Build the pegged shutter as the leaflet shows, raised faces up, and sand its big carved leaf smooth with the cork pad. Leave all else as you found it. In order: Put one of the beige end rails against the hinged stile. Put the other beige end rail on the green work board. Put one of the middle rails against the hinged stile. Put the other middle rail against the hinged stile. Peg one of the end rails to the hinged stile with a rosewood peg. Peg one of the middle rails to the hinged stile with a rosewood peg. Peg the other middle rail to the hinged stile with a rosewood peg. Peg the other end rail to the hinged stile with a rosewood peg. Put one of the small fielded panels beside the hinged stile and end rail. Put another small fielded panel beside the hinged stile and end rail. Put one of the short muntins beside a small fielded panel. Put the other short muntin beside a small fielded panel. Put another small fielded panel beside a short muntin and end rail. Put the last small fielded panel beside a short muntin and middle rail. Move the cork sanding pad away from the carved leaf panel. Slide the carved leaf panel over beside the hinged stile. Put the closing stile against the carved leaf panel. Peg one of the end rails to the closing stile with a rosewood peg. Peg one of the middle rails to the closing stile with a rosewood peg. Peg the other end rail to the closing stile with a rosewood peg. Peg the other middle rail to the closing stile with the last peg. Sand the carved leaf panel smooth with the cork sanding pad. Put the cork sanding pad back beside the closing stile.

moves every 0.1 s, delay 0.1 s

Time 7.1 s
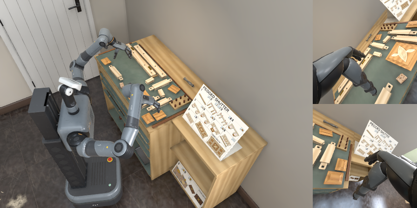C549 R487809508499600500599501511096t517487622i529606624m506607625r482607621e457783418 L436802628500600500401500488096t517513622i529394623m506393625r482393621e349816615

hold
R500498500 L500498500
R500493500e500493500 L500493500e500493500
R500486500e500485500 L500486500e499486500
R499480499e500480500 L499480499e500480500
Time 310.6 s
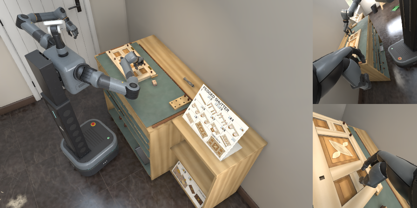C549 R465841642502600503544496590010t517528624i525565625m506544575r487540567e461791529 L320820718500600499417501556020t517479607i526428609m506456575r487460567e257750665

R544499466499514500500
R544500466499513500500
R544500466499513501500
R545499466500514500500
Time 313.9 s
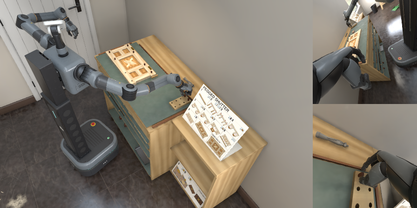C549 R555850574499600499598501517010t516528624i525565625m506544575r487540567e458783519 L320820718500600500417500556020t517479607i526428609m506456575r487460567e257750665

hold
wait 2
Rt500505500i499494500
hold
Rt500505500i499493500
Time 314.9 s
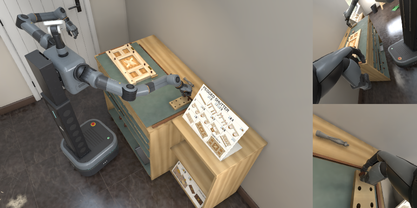C549 R554851574499600499598501517000t516534624i524557626m506544575r487540567e458784519 L320820718500600500417500556020t517479607i526428609m506456575r487460567e257750665

Rt502510496i499489494m500500497r500500497
Rt502514495i499486493
Rm500500497r500500497
Rt503513496m500500497r500500497
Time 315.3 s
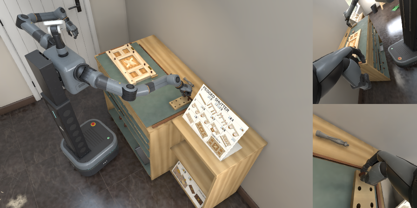C549 R554851574499600499599501517000t515535623i524555625m506544572r487540564e458784519 L320820718500600500417500556020t517479607i526428609m506456575r487460567e257750665

Rm500500497r500500497
R500495499t504513496m500500497r500500497
R500486499
R498476500m500500497r500501497
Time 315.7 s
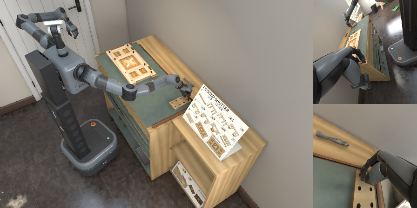C549 R554850574499600499598501517000t515535623i524555625m506544569r487540561e458784519 L320820718500600499417500556020t517479607i526428609m506456575r487460567e257750665

R495469502500498500500
R486472507500494500500
R472485513500488500500m500501498r500501499
R462496516500483501500
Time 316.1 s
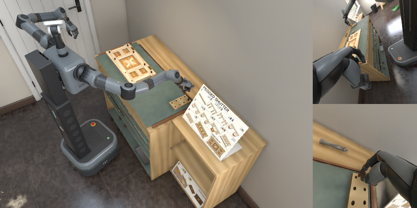C549 R552839575499600499598501521000t515535623i524555625m506544566r487541558e456777515 L320820718500600500417500556020t517479607i526428609m506456575r487460567e257750665

R459499518500481501500
R458501518500481501500m500500499r500501499
R458501518501482501500
R459500518501482500500
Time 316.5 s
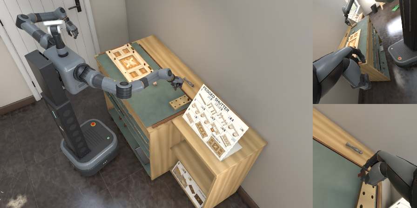C549 R532838583499600499587501549000t515535623i524555625m506545564r486542557e450765508 L320820718500600499417500556020t517479607i526428609m506456575r487460567e257750665

R459501518500482500500
R458501518500481501500
R459501518500481501500
R459500518500482501500
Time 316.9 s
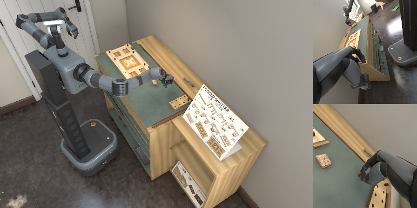C549 R517838590500600499573501568000t515535623i524555625m506545564r486543557e447759506 L320820718500600500417500556020t517479607i526428609m506456575r487460567e257750665

R459500518500482501500
R459500518500481501500t505513496
R459501518501482501500
R459501518501482500500
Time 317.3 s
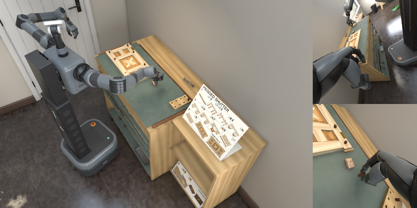C549 R499838597500600498552501586000t515535623i524555625m506545564r486543557e445754506 L320820718500600500417500556020t517479607i526428609m506456575r487460567e257750665

R459500518500482500500
R460500518500482501500
R459500518500482501500
R459501517500482500500
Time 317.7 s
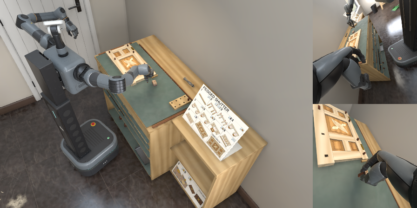C549 R481838605500600499527501596000t516535623i524555625m506545564r486543557e444754506 L320820718500600500417500556020t517479607i526428609m506456575r487460567e257750665

R459500518500481500500
R459500518500481501500
R459500518500482501500
R465505515500485500500e511518507
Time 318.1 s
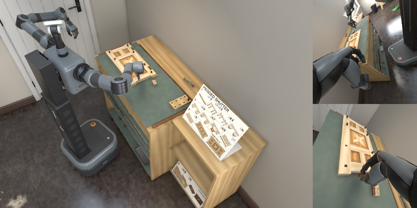C549 R463838612500600499499501600000t516535623i524555625m506545564r486543557e447758507 L320820718500600500417500556020t517479607i526428609m506456575r487460567e257750665

R476513510500490500500
R487514506500494501500
R495508502
hold
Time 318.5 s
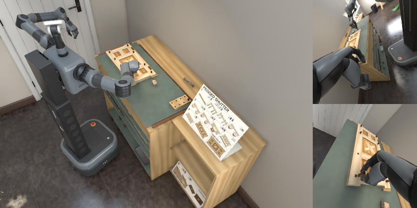C549 R452842617500600499483501598000t516535623i524555625m506545564r486543557e451766509 L320820718500600500417500556020t517479607i526428609m506456575r487460567e257750665

R500500499
hold
hold
hold
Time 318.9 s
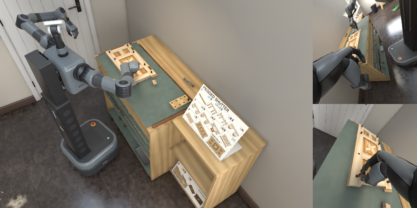C549 R452843617500600499482501598000t516535623i524555625m506545564r486543557e451767509 L320820718500600500417500556020t517479607i526428609m506456575r487460567e257750665

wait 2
R499502500501504498500
R497504501501507497500
R497504501501506499500
R499504500
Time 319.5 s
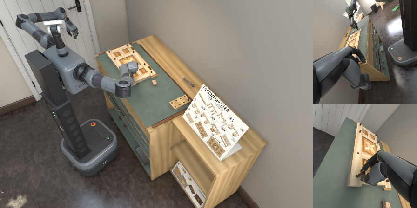C549 R451844617502600500487501599000t516535623i524555625m506545564r486543557e451767509 L320820718500600499417500556020t517479607i526428609m506456575r487460567e257750665

R500504500500500500500
R500505500
R500506500
R500507500
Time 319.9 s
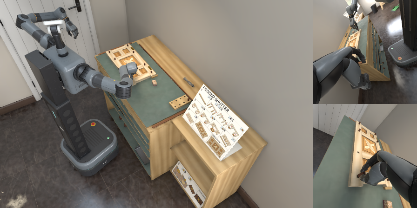C549 R451846617502600500489500599000t516535623i524555625m506545564r486543557e451768509 L320820718500600500417500556020t517479607i526428609m506456575r487460567e257750665

R500507500
R500508500
R500509500
R500508500
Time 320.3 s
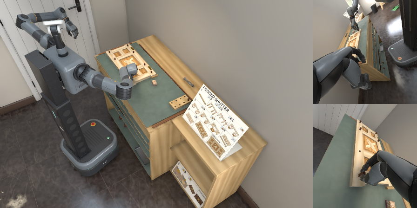C549 R451849617502600500489500599000t516535623i524555625m506545564r486543557e452771509 L320820718500600500417500556020t517479607i526428609m506456575r487460567e257750665

R500505500
hold
hold
hold
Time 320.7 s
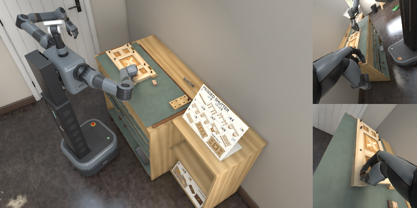C549 R451851617502600500489500599000t516535623i524555625m506545564r486543557e452773509 L320820718500600500417500556020t517479607i526428609m506456575r487460567e257750665

hold
Rt503507498i500493498
Rt500501500i500499500
Rt500499500i500501500
Rt500499500i500502500
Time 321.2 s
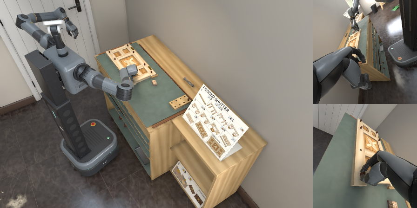C549 R451851617502600500489500599000t516534623i524555625m506545564r486543557e452773509 L320820718500600500417500556020t517479607i526428609m506456575r487460567e257750665

Rt500498500i500503500
Rt500498500i500504500
Rt501493500i501510500m500499504r500499504
Rt502492500i501511500m500500506r500499505
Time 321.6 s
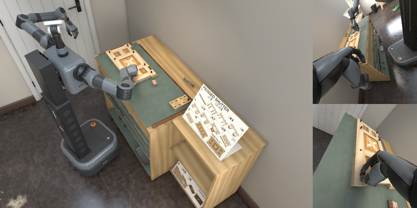C549 R451851617502600500489500599002t515532623i524557625m506545564r486543557e452773509 L320820718500600500417500556020t517479607i526428609m506456575r487460567e257750665

Rt502492500i501510500m500500506r500499505
Ri501507500m500500506r500499505
Rt500499500i500502500m500500506r500499506
Rt500505500i500499500m500500504r500499504
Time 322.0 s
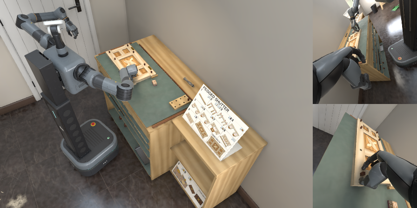C549 R451851617502600500489500599014t517525623i525568624m506544571r487541563e452773509 L320820718500600500417500556020t517479607i526428609m506456575r487460567e257750665

R500499500t500510499i499493499m500500499r500500499
R500497500t501515497i499488497m500500497
R500494500m500500497r500500497
R500489500t501508498i500493498m500500497r500500497
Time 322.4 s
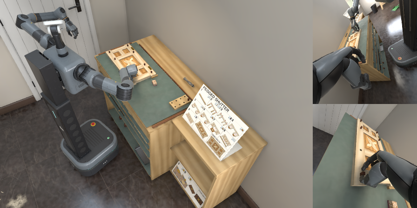C549 R451851617502600500489501599002t517534622i525562623m506544573r487541564e452772509 L320820718500600500417500556020t517479607i526428609m506456575r487460567e257750665

R500481500t499490502i500507503m500500503r500500503
R500472500t499488502i501508503
R500467500t499488502
R499467500t500497501i500501501e493484497
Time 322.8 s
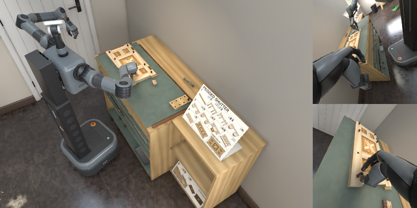C549 R451841617502600500489500599010t517528623i525565625m506544574r487540566e450763508 L320820718500600500417500556020t517479607i526428609m506456575r487460567e257750665

R500476500t500501500i500499500e495492497
R500490500
R500498500t500502500
R500500500
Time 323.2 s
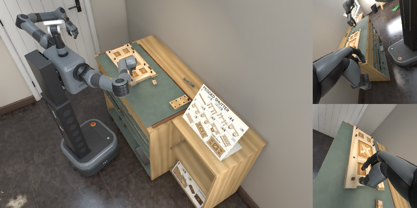C549 R451833617502600500489500599011t517527624i525565625m506544575r487541567e448761507 L320820718500600500417501556020t517479607i526428609m506456575r487460567e257750665

hold
R501499500
R508498502500502499500
R522496504501505498500
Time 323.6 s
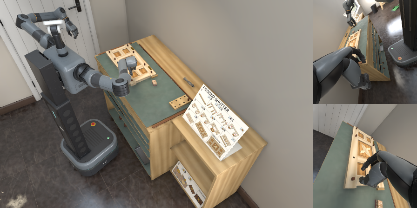C549 R451832617502600500490500599010t517528624i525565625m506544575r487541567e448761507 L320820718500600500417501556020t517479607i526428609m506456575r487460567e257750665

R537493505502509497500
R551488506502513496500
R564485504503516496500e506516504
R574483500503520495500e506518503
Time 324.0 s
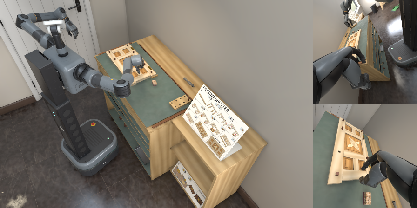C549 R469828620507600502505498600010t517528624i525565625m506544575r487541567e450764508 L320820718500600500417501556020t517479607i526428609m506456575r487460567e257750665

R583482493504524495500e506519504
R588481485504526496500e506519505
R591485474504529498500e506521506
R589489464504530499500e506523506
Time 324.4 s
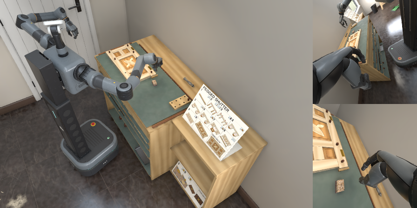C549 R506821616513599503540492591010t517528624i525565625m506544575r487541567e453772510 L320820718500600500417501556020t517479607i526428609m506456575r487460567e257750665

R584495455503531500500e505524508
R576501447503532501500e505521508
R567508442502532503500e503520508
R555514440501530504500e502521508
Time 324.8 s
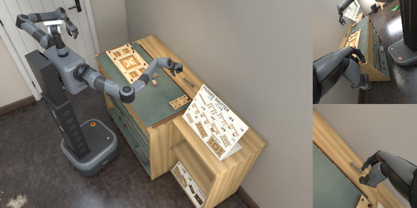C549 R540820596511599502577490564010t517528624i525565625m506544575r487541567e455782514 L320820718500600499417500556020t517479607i526428609m506456575r487460567e257750665

R543518443501527504500e502519508
R531522448500524504500e501516506
R523521454500520504500e501514506
R515517464500516504500e500510505
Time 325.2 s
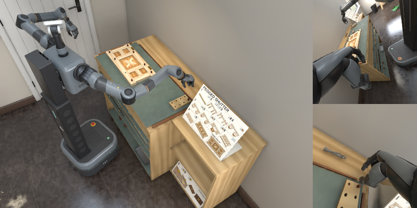C549 R557829573504600500595496530010t517528624i525565625m506544575r487541567e456790517 L320820718500600500417500556020t517479607i526428609m506456575r487460567e257750665

R508512476500510503500e500506503
R504506487499505501500
R501503496499502500500
R500500500
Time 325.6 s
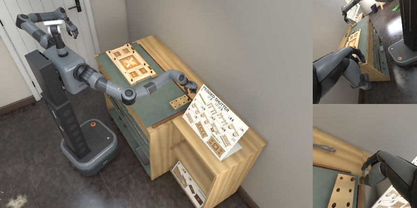C549 R561833564500600500598500518010t517528624i525565625m506544575r487541567e456793519 L320820718500600500417500556020t517479607i526428609m506456575r487460567e257750665

hold
hold
R500508500
R500516500
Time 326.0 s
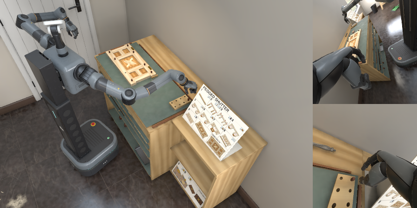C549 R561834564500600500598500518010t517528624i525565625m506544575r487541567e456793519 L320820718500600500417500556020t517479607i526428609m506456575r487460567e257750665

R500519500
R500517500
R500511500
hold
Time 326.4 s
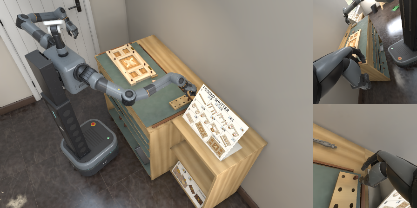C549 R560841564500600500598500518010t517528624i525565625m506544575r487541567e456796519 L320820718500600500417500556020t517479607i526428609m506456575r487460567e257750665

hold
hold
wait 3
R499507500
R499515500500500501500
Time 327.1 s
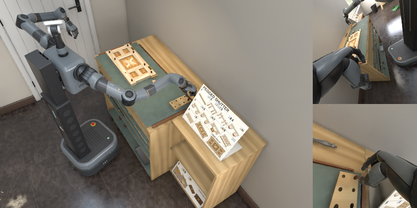C549 R561841564500600500598500518010t517528624i525565625m506544575r487541567e456796519 L320820718500600500417500556020t517479607i526428609m506456575r487460567e257750665

R499519500
R500518500
R500515499
R500510500
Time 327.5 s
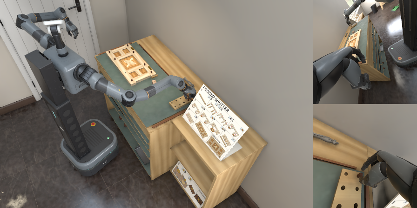C549 R560848564499600500598501518010t517528624i525565625m506544575r487541567e455799520 L320820718500600500417500556020t517479607i526428609m506456575r487460567e257750665

hold
hold
R500500500
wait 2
Rt500506500i499494500
hold
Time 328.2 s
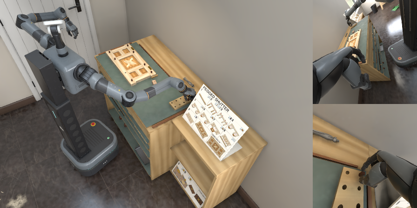C549 R560851564499600500598501518010t517528624i525565625m506544575r487541567e455800521 L320820718500600500417500556020t517479607i526428609m506456575r487460567e257750665

Rt500506500i499494500
Rt500506500i499494500
Rt500505500i499494500
Rt501502499i500497499
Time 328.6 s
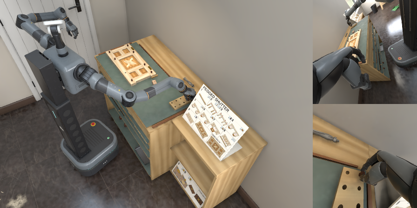C549 R560851564499600500598501518000t517535624i524558626m506544575r487541567e455800521 L320820718500600500417500556020t517479607i526428609m506456575r487460567e257750665

Rt501506498i499493497m500500499r500500499
Rt502511496i499489495m500500497r500500497
Rt502514495i499486494
Rm500500497r500500497
